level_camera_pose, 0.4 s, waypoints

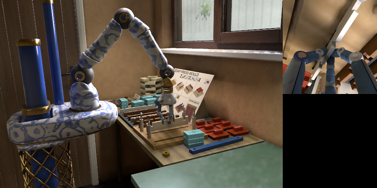R 118 409 1200, 0 100 1, -37 -1 93, 4, tips 0 -14 146, 8 5 144, -5 5 146. Base. Camera 468, -1 21 98, 100 4 0
R529602550500600501463499593004t500500500i500500500m500500500 B500500500

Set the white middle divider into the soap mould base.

R529604551505600498466504594003t499520489i491489493m514482486
